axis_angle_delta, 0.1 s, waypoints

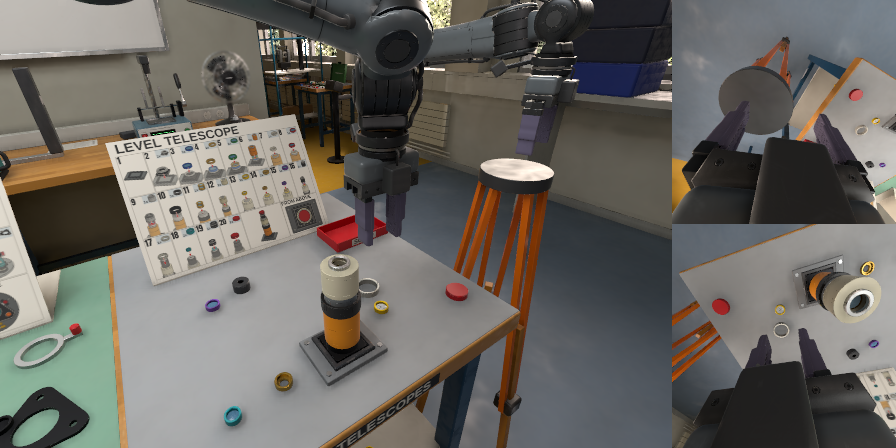R 393 -195 1012, 0 0 -100, -34 -94 0, 41. L 487 184 1077, 0 0 -100, 0 -100 0, 94. Base. Camera 654 -563 1272, -61 63 -48, 74 68 -4

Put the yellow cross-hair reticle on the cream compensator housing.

right position: 0.0 0.6 -2.5; rotation: 0.08 -0.06 -1.00 2.5
left position: 0.0 0.0 0.0
base: 0.0 0.0 0.0
